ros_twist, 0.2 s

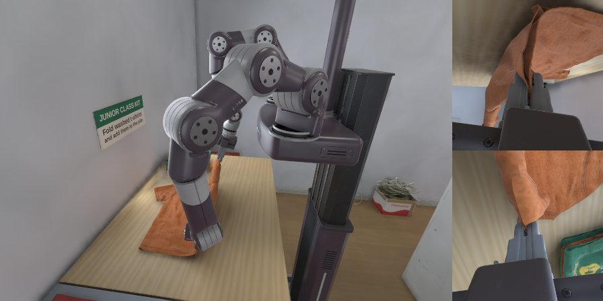R 313 -155 198, 27 3 -96, 96 2 27, 3. L 323 213 104, 29 -68 -68, 95 25 16, 7. Base. Camera 165 752 647, 12 -91 -40, -99 -14 2

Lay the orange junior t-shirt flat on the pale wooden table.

right_twist: {linear: {x: -0.044, y: -0.017, z: -0.052}, angular: {x: 0.03, y: 0.08, z: 0.00}}
right_gripper: {position: 0.005}
left_twist: {linear: {x: -0.020, y: 0.001, z: -0.036}, angular: {x: -0.25, y: 0.38, z: 0.52}}
left_gripper: {position: 0.008}
cmd_vel: {linear: {x: 0.000, y: 0.000}, angular: {z: 0.00}}
